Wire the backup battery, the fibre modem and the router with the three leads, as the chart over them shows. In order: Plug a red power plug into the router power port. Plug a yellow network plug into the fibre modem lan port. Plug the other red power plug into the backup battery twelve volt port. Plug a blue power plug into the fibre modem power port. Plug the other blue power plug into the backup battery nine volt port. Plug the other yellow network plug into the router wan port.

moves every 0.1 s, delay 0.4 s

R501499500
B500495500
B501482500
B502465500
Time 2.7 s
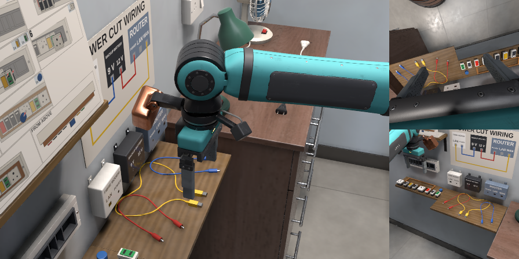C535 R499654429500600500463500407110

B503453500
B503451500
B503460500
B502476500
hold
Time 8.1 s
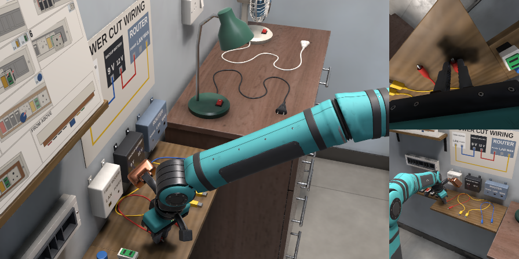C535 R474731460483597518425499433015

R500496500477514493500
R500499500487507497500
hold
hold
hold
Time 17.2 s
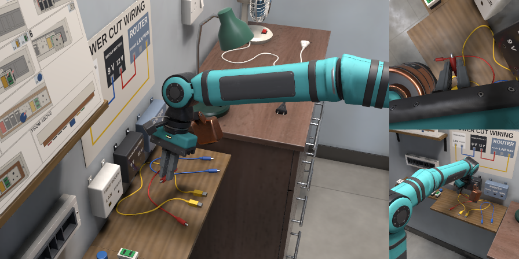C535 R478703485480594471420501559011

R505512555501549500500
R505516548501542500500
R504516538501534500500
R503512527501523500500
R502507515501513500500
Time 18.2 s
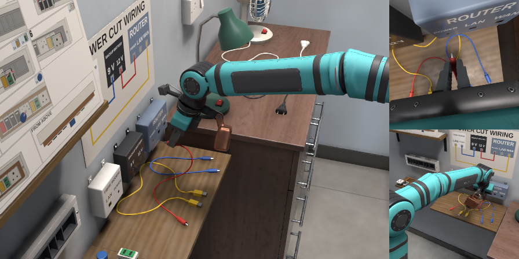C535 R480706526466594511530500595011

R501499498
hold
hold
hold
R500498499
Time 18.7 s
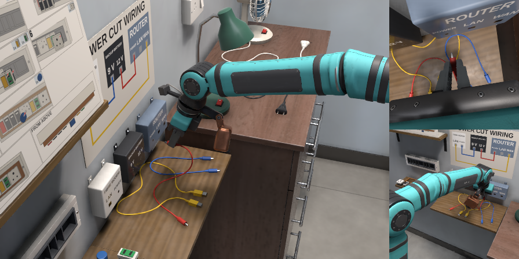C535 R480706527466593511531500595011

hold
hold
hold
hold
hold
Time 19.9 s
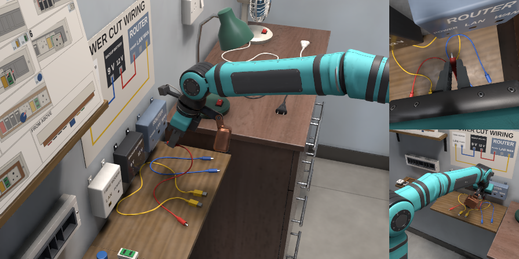C535 R480706526466593511531500595011

R494499501
R494499502
R494499501
R494499502
R495498502
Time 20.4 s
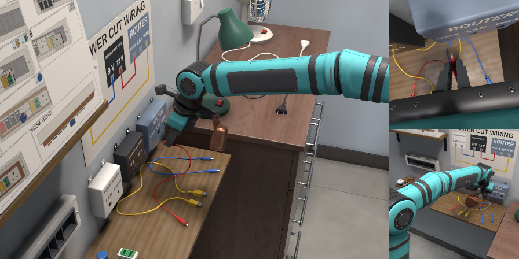C535 R477706527466594511531500595011

R495498502
R495498501
R494499501
R494499501
R495499502
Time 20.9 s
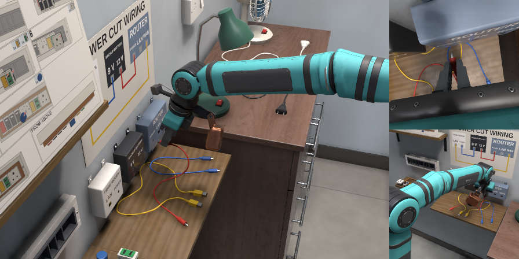C535 R474706528466594511531500595011

R497498501
hold
hold
hold
R500499500
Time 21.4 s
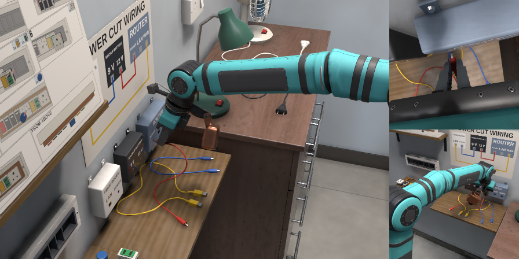C535 R472706529466594511531500595011

R499499500
R498499500
R497499500
hold
hold
hold
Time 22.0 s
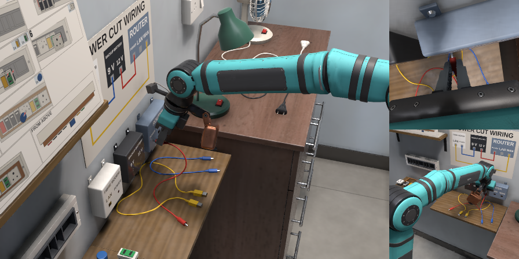C535 R471706529466594511531500595011

hold
R498498500
R497498501
R496498501
R495499502
R494499502
R493499502501500502500
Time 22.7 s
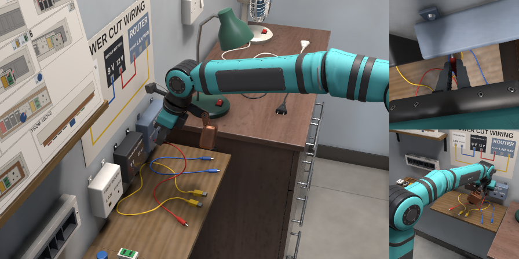C535 R471706529467594511531500595011

hold
hold
hold
R500498500
R502499499
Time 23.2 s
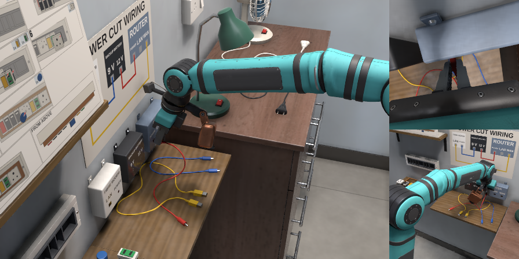C535 R469706530467594510531500595011

R503499499
hold
hold
R502498499500500500512
hold
R502498499
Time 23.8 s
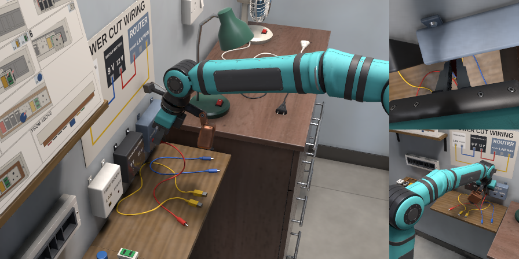C535 R469706530466593511531500595011

hold
R502497499
R507487498
R514477494500498499506
R523477486500487498500
R529485477499474496500
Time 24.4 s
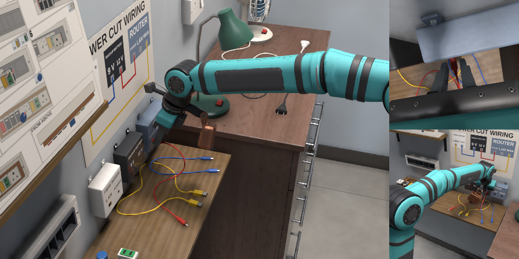C535 R470706530465593511531500595023

R526496473499461494500
R521501472500454492500
R515504473501450492500
R514505473502449492500
R515505473503449492500
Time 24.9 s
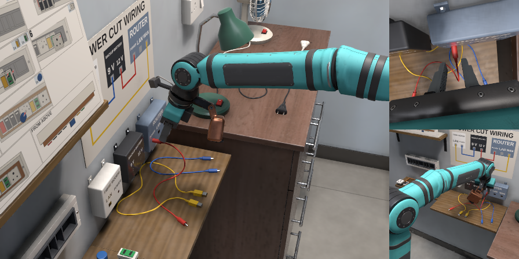C535 R476700526466594507520499598029

R517505473504449493500
R519506474505449493500
R520507475506449494500
R520507475507449495500
R520508475507449497500
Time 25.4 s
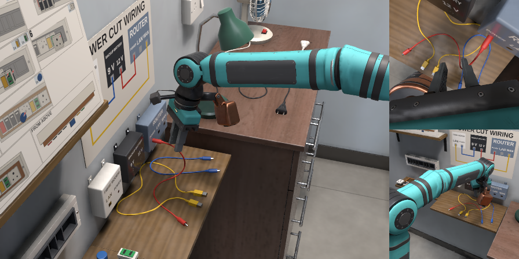C535 R483701515479597489452499588029

R519508475508449498500
R519510476508449499500
R518511477508449500500
R518513477508449502500
R517514476508449503500
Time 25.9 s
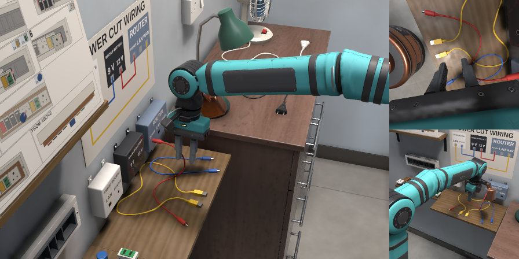C535 R491705505496599489405500532029

R517515476507449504500
R515516477506452505500
R513516480505456505500
R511513483503465505500
R508510487502473504500
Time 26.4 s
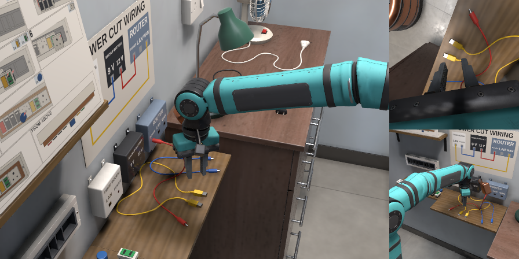C535 R498710495500600500409500459029

R505506492501484502500
hold
hold
hold
hold
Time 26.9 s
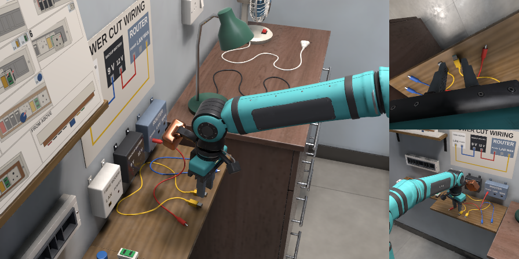C535 R503717487492600505448500415029

R494506505500500501500
R486514510500499501500
R479524515
R478529515500499500500
R485527511
R491521506
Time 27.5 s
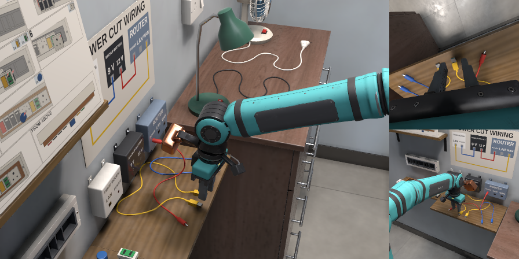C535 R503717486491600505454500411029

R497514502
R499509501500498501489
R500506500500490500500
R501502500500480500500
R501500500500467500500
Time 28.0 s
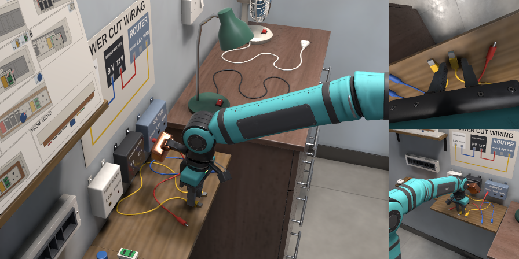C535 R496728491491600504455500411029

R501499499500458500500
R501499499500453500500
R501499499500451499500
R501499500500451497500
R501499500502452493500
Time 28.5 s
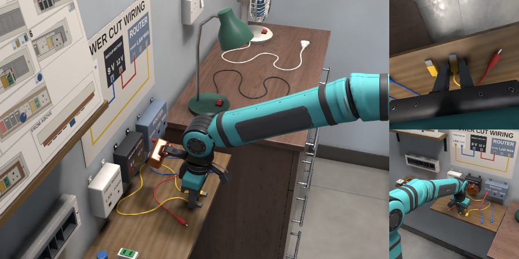C535 R495731491490599503472500404018

R501499500508458484500
R501498500515466476500
R501497500520478472500
R500496500522487473500
R501497500516495482500
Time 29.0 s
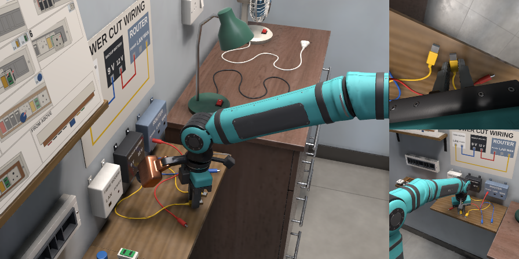C535 R495731491494600497540500408018

R500498500
R501500500503500497500
hold
R501500500
R501499500
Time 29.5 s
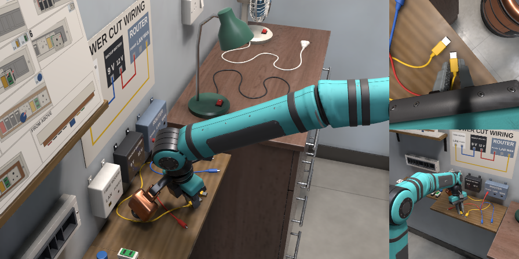C535 R495731491525594523569500427018

hold
hold
hold
hold
hold
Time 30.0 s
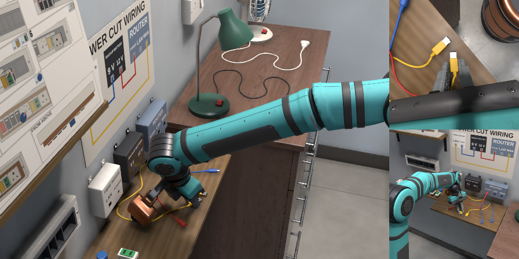C535 R495731491527593526569500427018

R501499501
hold
hold
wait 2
R501499500500500500491
R501499500500500500491
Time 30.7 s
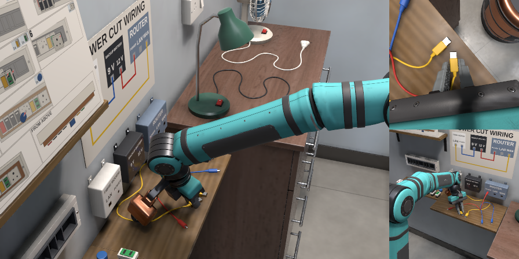C535 R495731491527593526569500427018

R501499500500500500493
R501499500500500500493
R501496500500500500493
R505486498
R509472496500499500500
R504455493500491500500
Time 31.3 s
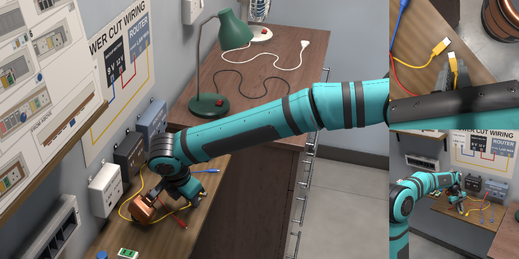C535 R495731492528593526569500427014

R494445490500481500500
R480446486500467500500
R470453481501457500500
R465462478501450500500
R462469476501448500500
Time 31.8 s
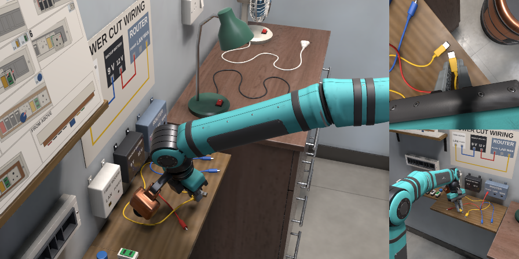C535 R497722490526593527572500431014

R462475476500447500500
R462479476500447501500
R462484474500447501500
R462489474500447501500
R462496473500447501500
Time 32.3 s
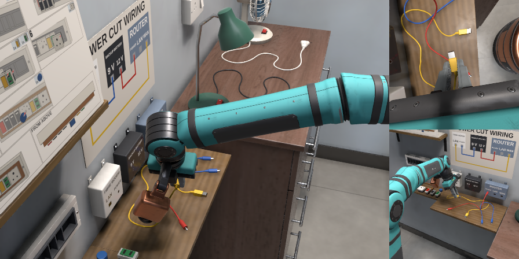C535 R484705482505592538599499488014

R463503472500448501500
R466510473500450501500
R469515475500455501500
R475516480500463501500
R482514485500472501500
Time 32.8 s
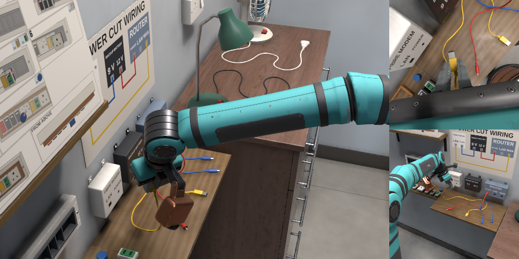C535 R467700471477592531580499560014

R490508491500483501500
hold
R500500499
hold
hold
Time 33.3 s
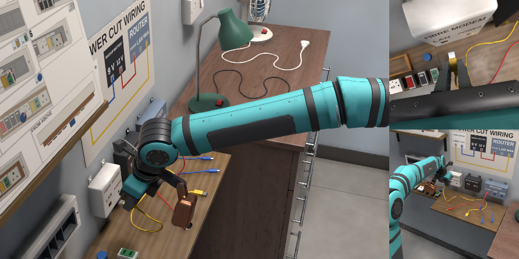C535 R456705462464592515538499593014

R500499501
R498500501500500502500
R495500502500500503500
R494500502501500503500
R494499503501500503500
R495499502
R495498502
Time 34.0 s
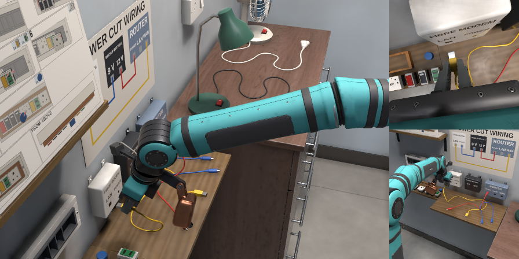C535 R455706461462592513531500595014

R495498502
R494498503
R495498503
R495498503
R495498502
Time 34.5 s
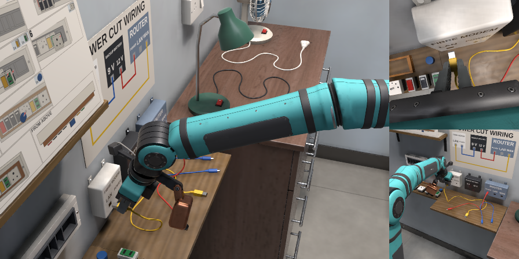C535 R452707462459590514531500595014

R494498502
R493498503
R493498503
R493498503
R493498503
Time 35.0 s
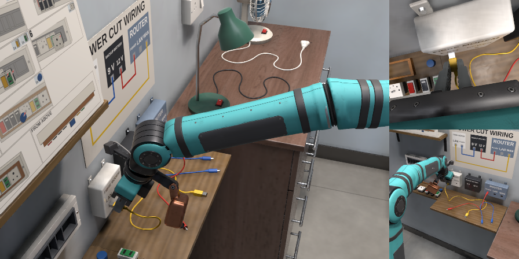C535 R450707463459590513531500595014

hold
hold
R500499501
R502499500
R503499500
